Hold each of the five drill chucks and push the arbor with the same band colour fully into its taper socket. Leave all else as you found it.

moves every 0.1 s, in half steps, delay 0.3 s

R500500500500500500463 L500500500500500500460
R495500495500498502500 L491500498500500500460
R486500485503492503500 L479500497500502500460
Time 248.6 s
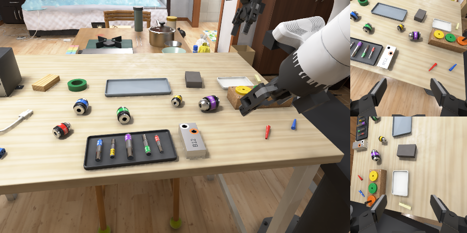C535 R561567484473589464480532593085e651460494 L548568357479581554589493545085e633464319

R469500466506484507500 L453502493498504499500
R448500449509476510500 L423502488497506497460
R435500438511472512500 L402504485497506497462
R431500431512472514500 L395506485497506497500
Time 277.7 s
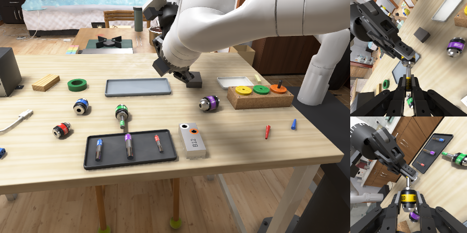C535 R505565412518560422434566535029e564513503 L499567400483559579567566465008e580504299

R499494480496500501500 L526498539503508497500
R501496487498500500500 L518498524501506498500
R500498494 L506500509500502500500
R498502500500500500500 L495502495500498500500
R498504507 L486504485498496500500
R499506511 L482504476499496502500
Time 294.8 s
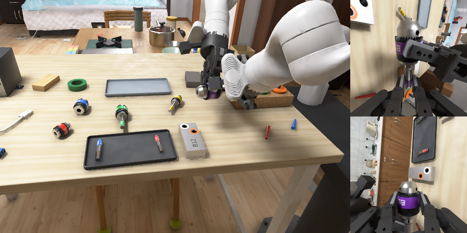C535 R526578390490558419481578559042e591482480 L544576393495561579481422559015e604480302

R521504495 L478498485499494504500
hold
hold
R520502497501496496500
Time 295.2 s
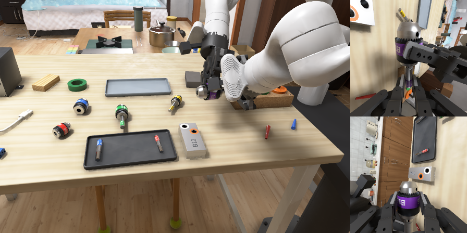C535 R526578389489558419481578559042e590482480 L543576392495561579481422559015e604480301

hold
hold
R516502496500496498500 L483496490
R512500497500498498500 L488498493499496502500
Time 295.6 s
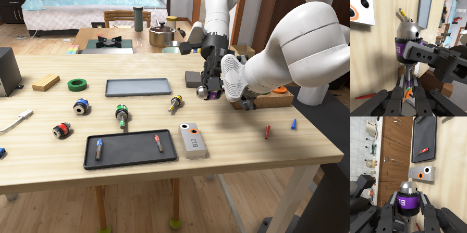C535 R527578390490559420481578559042e590482480 L544576392495561579481422559015e604480301

R506500500500500500500 L493498496500500500500
R502500501 L498500499500500500515
L500500500
R502498500
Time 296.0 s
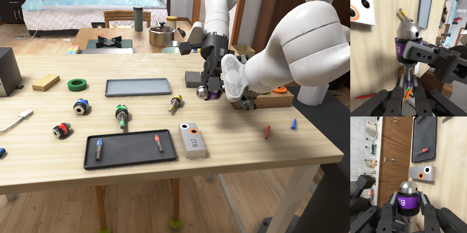C535 R527578389490558419482578559042e590482480 L543576392495561579481422560015e605480302

R500498500
hold
hold
R499496502500502500500 L502500500
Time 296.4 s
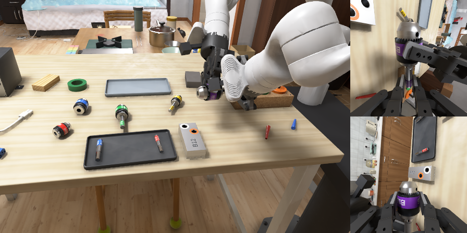C535 R527578389490559420481578559042e590482480 L543576392495561579481422559017e604480302

R492498502504504499500 L510496498
R486502503508506498500 L519494493499500502500
R489506505516512496500e526488456 L532496488494502510500
R493508512525518494500e549478432 L539500484488502517500
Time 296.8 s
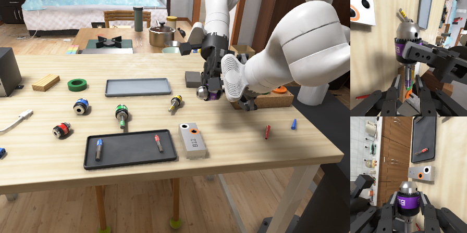C535 R527579390489559420482578560042e590482480 L544576392495561579481422559030e605480302

R499506513528522495500e558478426 L537502485482504525500
R498508515528524497500e560482427 L528506489476506529500
R499508515528524495500e556490426 L525510492472506530500
R499502511522518497500e543496440 L519508495479504522500
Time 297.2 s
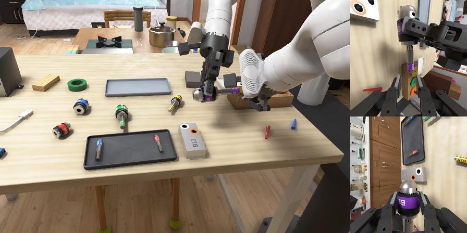C535 R524581392483572433493567574042e599479467 L552576389488567573492426566030e616473303

L507502496490502511500e528484528
Le512492530
Le507494527
Le506494523
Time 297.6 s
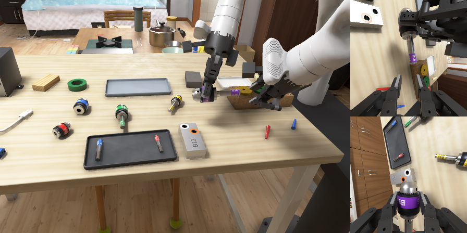C535 R524582394477581446505556583042e607478456 L555577388479574564505436576030e625468308

R500498502 Le505496521
Le506496523
Le506496523
L502500500500500500470e505496521
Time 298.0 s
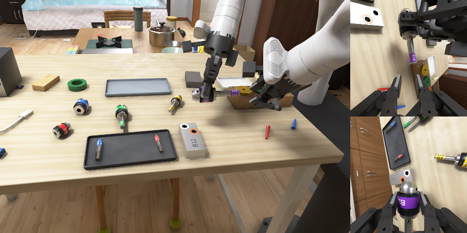C535 R524583394477581447505556583042e608478455 L555577388479574564506436576030e627466314

R501500506508508498500e517502475 L506504499491502506500e520492524
R503508512518518498500e539506441 L512510497478506520500e543486531
R505512513524524498500e550514420 L517510496470508528500e558484533
R503512514527524500500e550522418 L517510492469506526500
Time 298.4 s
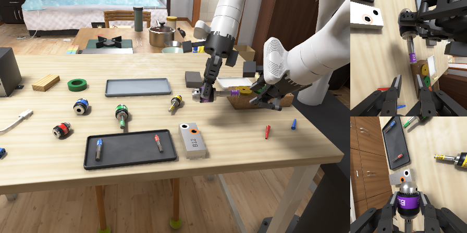C535 R524583394477582447506555583042e608478456 L555577387478575563506437577030e629466319

R501508512523520501500e543526425 L513510493472506521500
R503510512521518501500e538530429 L511510495474508519500
R503512514521518501500e535536432 L509510496474508519500e532494529
R505512511518518500500e531538435 L512508497475506516500e531496532
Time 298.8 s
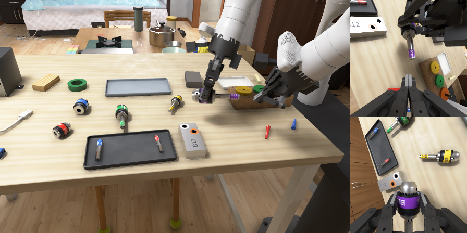C535 R525585397470589467521540589042e617480441 L559580386467581549521456587000e638463325

R503512512515516501500e526536446 L508508498479504514500e523498525
R502514510513512501500e520532456 L506508499482504511500e516498525
R502514510513512501500e519532460 L505508497482504509500
R505514511511512501500e519532460 L505506497482504509500
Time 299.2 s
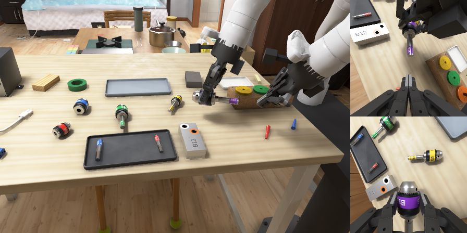C535 R526589400467593484533527590042e625487426 L561582386459584536531476592000e645462330

R504512509511512503500e518532463 L508508498482506509500
R505512511511510501500e516534463 L506510499482506509500
R504514507508506500500e510528473 L505512497482504509500e519504543
R500516508504504501500e503516487 L506512499480504509500
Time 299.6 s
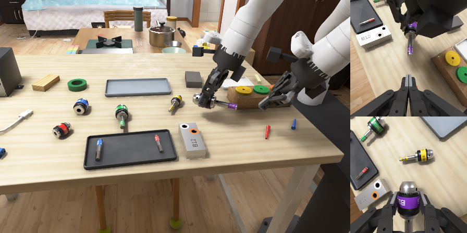C535 R526592402464593497542519589042e630496415 L563584385454585525536492593000e649461336

R501520506e500508494 L506512499478506510500
R503520505e499506496 L506512499478506510500
R503518505e499506496 L506514499477504508500
R503516505500502500500e499504496 L507518502477506508500
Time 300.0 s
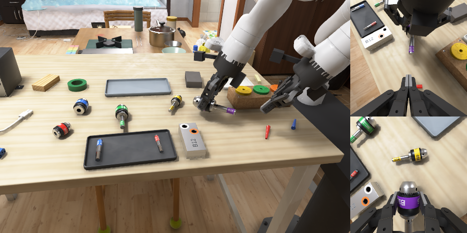C535 R527596404464593502545516588042e631501411 L564586385450585516540506592000e652462343

R502510501e500502498 L501532504479506507500
R502504500e500502500 L500542506481504507500
Re498500500 L498536507487502505500
L493522506
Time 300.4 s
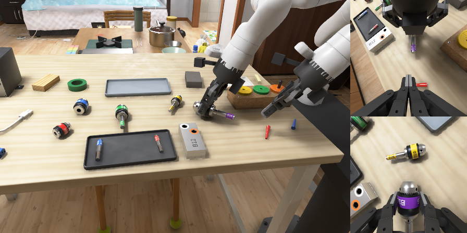C535 R527601404464593502546516588042e631502409 L565590385445583503543525586000e657466359

R500498500
R500502500500500500510 L496502501
R500502500500500500509
hold
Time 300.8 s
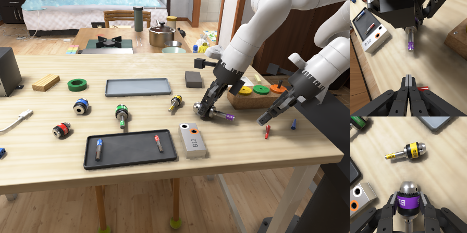C535 R527601405464593502546516588042e631503409 L564596386443582499543532584000e658470370

hold
hold
R502502500499498494500
R502500500496498491500
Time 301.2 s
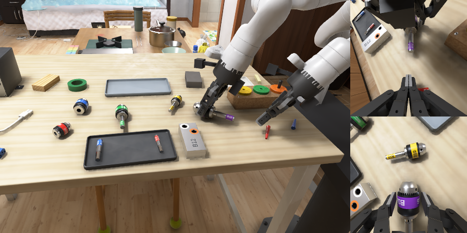C535 R527601405463593502546516588052e631503409 L564596386443582499543531584000e657470370

hold
R500498500
hold
hold
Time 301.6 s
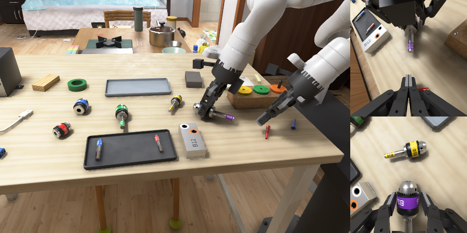C535 R527601405467594500546516588052e629502410 L564596386443582499543531584000e657470370

R500500500499498494500
R500500500495498487500
R495498503489498480500
R493496504485494471500 L499502502
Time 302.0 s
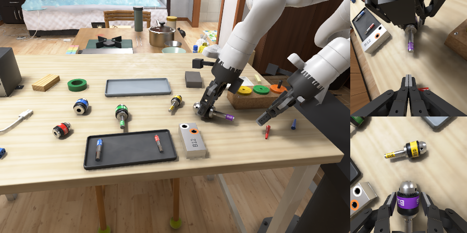C535 R528601404468595500545516588052e628501411 L564596386443582499543531584000e657470370

R487496507481494464500 L485506508
R482498509478494460500e374508575 L473510515500500498500
R478500512479492458500e364520590 L460514522
R479498514479492458500e365538595 L451518527
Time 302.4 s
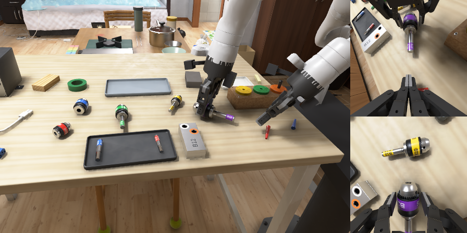C535 R526600405489599488545515588052e610500420 L562596387443582499543531584000e656471371

R482498511478494462500e377552592 L460516520502500500500
R486502510479496464500e392566578 L480506509
R491502506482494467500 L493500504
R495504505485496475500
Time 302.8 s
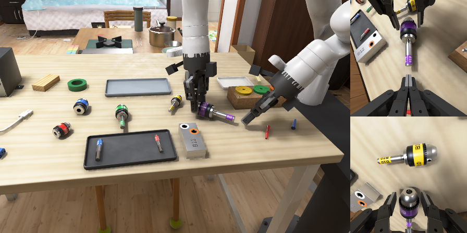C535 R522600407519595474545515588052e582508439 L553600392444583499543531585000e647474376

R499504502489498482460
R500502500496498491460
R500502500497500497460
L500500502
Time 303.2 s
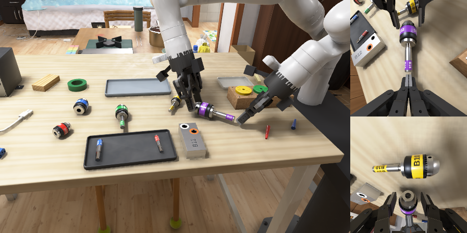C535 R520600408536587466545515588052e569519448 L552600392444583499544530585000e646474376

R500502500500500500460
hold
hold
hold
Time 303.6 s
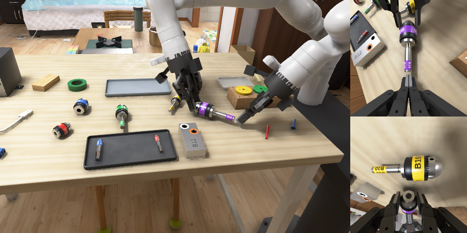C535 R520600408539585465545516588035e566523451 L552600392444583499544530585000e646474376

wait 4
L496498501
R502502500 L492496502
R507502494500498498500 L489492507
R513502486 L486490512502502501500
R521500478499496496500 L478486518505502505500
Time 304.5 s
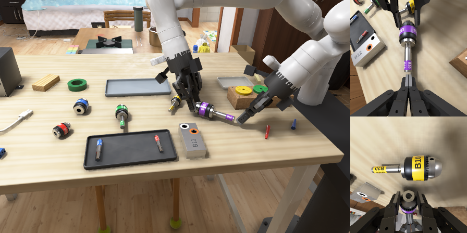C535 R520600408539585465545516588035e566523451 L552600393444583499544531585000e645474376

R530500470497494495500 L471482524506502507500
R534500465494492493500 L466482529
R539500459 L465480531506504507500
L466482527
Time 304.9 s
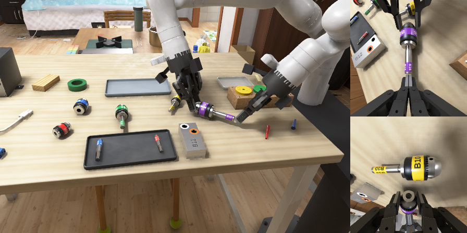C535 R520600408538586465545515588035e566523450 L551599393444583499544530585000e645474375

R537500460
hold
hold
hold
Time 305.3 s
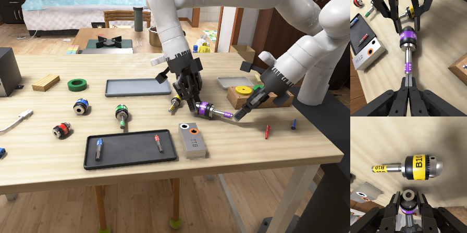C535 R521600408538586465545516588035e566523450 L550598394444583499544530584000e644474374

R528500470496494493500 L478490518506502507500
R520500481497496495500 L485494514503502503500
R510500491498500499500 L491498506500500502500
R502500500500500500500 L498502500500500500517
R500500500 L500502500
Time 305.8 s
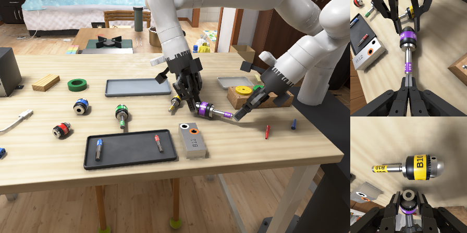C535 R521600408539585466544515589035e566524450 L550598394444583500544530585000e644474374

hold
hold
hold
hold
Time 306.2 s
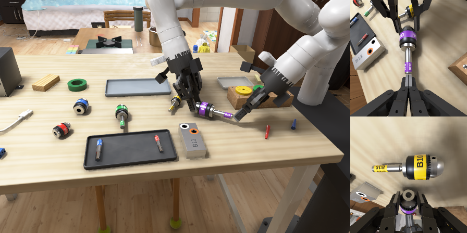C535 R521600408539586466544515589035e566524450 L550599394445583499544530585000e643474374

L500500500
R498500500500502500500 L491502504
L482502509
L480502509
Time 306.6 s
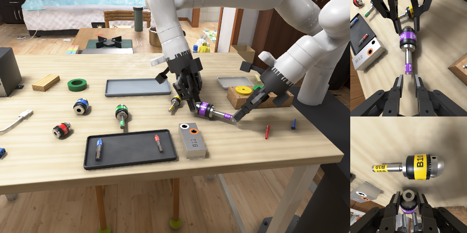C535 R521600408539585466544515589035e566524450 L550598394444583499544530585023e644474374

L485500508
L491500506
hold
hold
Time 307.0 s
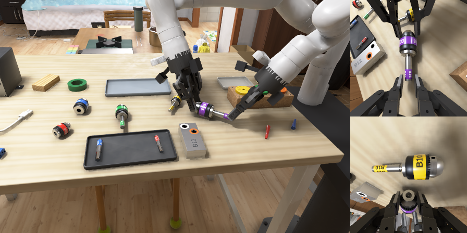C535 R521600408539585466545515588035e566523451 L546599396444583499544530585023e641475375

L501500498500500500477
hold
L500500500
hold
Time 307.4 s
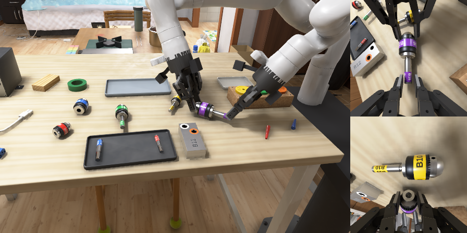C535 R521600408539585466545515588035e566523451 L546599396444583499544530585023e640475375

hold
hold
hold
R499500502 L502502500
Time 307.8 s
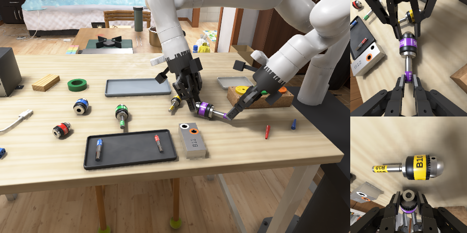C535 R520600408539585466545515588035e566523451 L546599396444583499544530585015e640475375

R495502505 L504504499500500498500
R491502513502502501500 L507506494
R484502518503504503500 L510510491499500496500
R482502519 L512512489
L514512488497498495500
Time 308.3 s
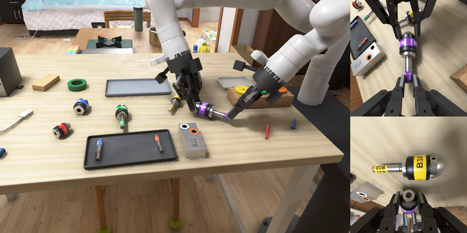C535 R520600408539585466544515588035e566524451 L546599396444583499544530585015e640475375

R482502519 L514512488
hold
hold
R485502516 L510510491497498497500
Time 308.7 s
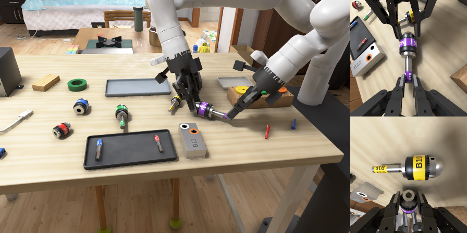C535 R520600408539585465545515588035e566524451 L546599396444583499544530585015e640475375

R490502511502502501500 L507506494
R495502505500500500500 L503504497500500498500
R498500500500500498516 L502502500502500500517
L500502500
L500500500500500498500
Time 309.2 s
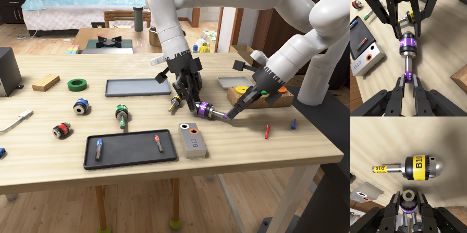C535 R520600408539585465545515588035e566524451 L546599396444583499544530585015e640475375

hold
hold
L500500500
L500498500
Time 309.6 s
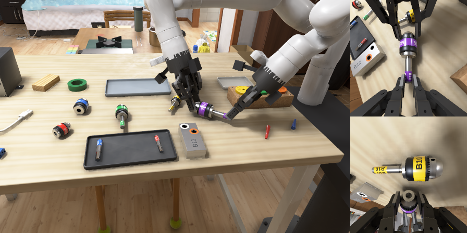C535 R520600408540585465545515588043e565525451 L546599396445583499544530585016e640475375

L506490500
L515476501500500500488
L524452498
L523432494506494499500
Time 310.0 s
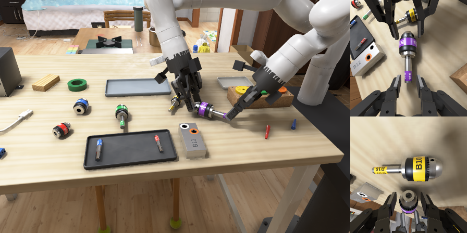C535 R520600408539585465545515588051e565524451 L546598396445583499544530585032e640475374

L496430483521474495500
R500500500500500502500 L466442471536454489500
R500500500503500505500 L448458465544446485500
R501498498504500509500 L447472468545444483500
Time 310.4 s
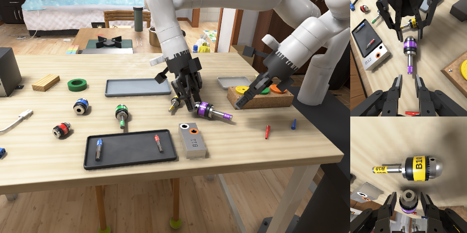C535 R520600408539585465545515588051e565525451 L550587395445584501541526588021e646470366

R501500498508502517500 L447482468543442481500
R504500499515506525500 L445486470541444482500
R509496494516506533500e591420436 L448492472536446481500
R515498492517504537500e608430422 L450494471534446479500
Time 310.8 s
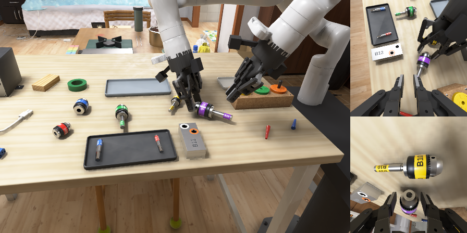C535 R520600408533589468544515588051e571518447 L538578387455589508495489599020e637467355

R517500494520506538500e617446417 L450496473532446480500
R517500492520506538500e623462416 L448500472532446480500
R517502492520506540500e626476419 L448502474532444478500
R515504494523508542500 L445504470529442474500
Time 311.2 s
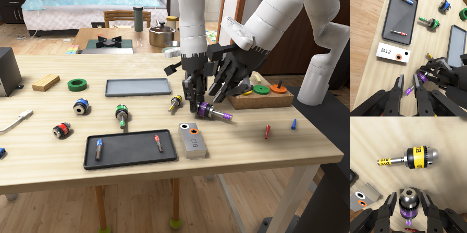C535 R523600407511597477544516588051e586505436 L528576382463592514457470585020e629469354

R513502495523508542500 L445506470528442472500
R509502496519506536460 L445510470526442473500e425546506
R505502497514502523460 L449512476522446474500e430548507
R500502500510502514460 L452514479521448476500e431548497
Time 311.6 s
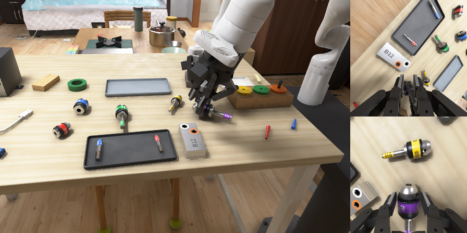C535 R526601405481598492544516588051e613499420 L516576376472594521420465549020e615475355

R498500500504502509500 L453518477520448474500e430556501
R501500498501500504460 L453522477518450473500e424572509
R500502500500500500490 L457528486515458476500e431570505
R500502500500500500490 L467534492512468483500e448556497
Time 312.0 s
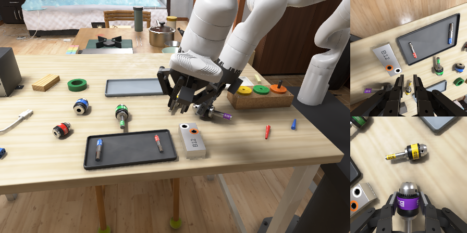C535 R527601405465594501544516589043e628500412 L505579371480594527402478505020e599486355

R500502500502500500490 L481530497508480490500e468534494
L491520498503492495500
R500494500500500500500 L497508503
R500482500 L499502502
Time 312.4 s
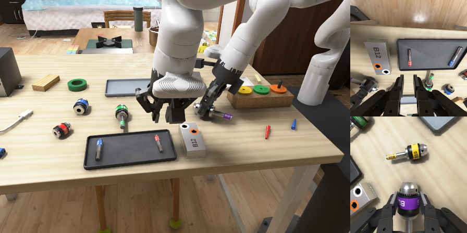C535 R527601405464593501544516589042e629500412 L497585367487594532403496474020e585500356

R500460502500492500500
R500434506498482499500
R499434515497470495500
R500458516494456493500e463430592
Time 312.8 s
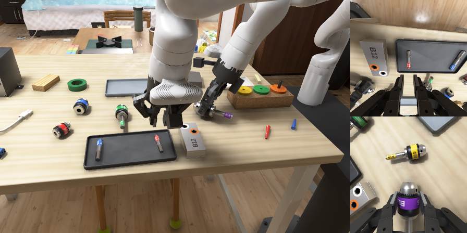C535 R527599405464593502543515589042e629500412 L496587368488594532404497473020e583502355

R501476514494448493500e451430609
R503484512493448496500e450442607
R504488507491452498500e454456598
R503496512492456500500e457468591
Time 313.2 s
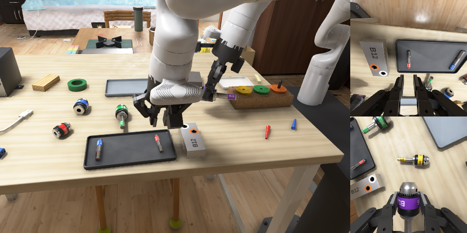C535 R527589409471595488512516598042e623484431 L496587368488594532404497473020e583502355

R503498512490456500500e455478585
R503508512490458502500e453488578
R503520512490462502500e452496572
R505528513490464502500e451502568
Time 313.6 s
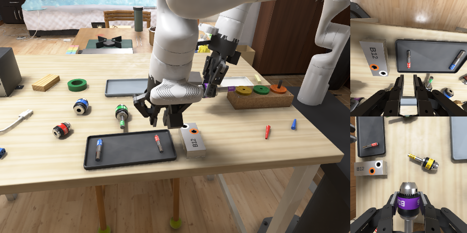C535 R528588411478594474476521595042e613477451 L496587368488594532404497473020e583502355

R503532514492470502500e454508555
R504546509
R503546503498498499500
R502528501
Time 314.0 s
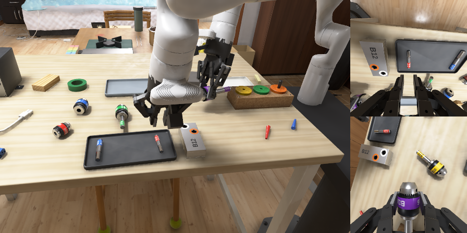C535 R528593413483592464453525585042e605477462 L496587368488594532404497473020e583502355

R499508502500500500510
R500502500500500500500
hold
hold
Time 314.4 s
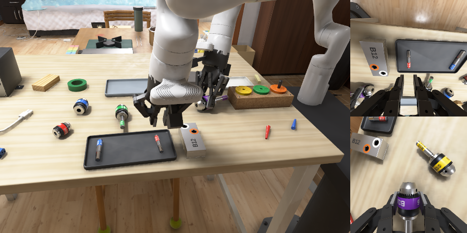C535 R528601414485591462450526582042e599479466 L496587368488594532404497473020e583502355

hold
hold
L500500500500498500500
hold
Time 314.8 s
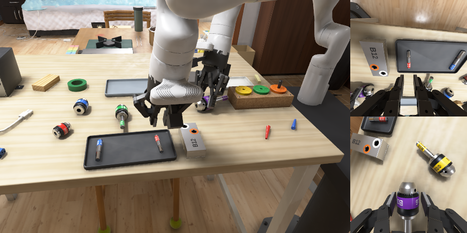C535 R528601414485591462450526582053e599479466 L496587368488594532404497473020e583502355

hold
hold
hold
hold
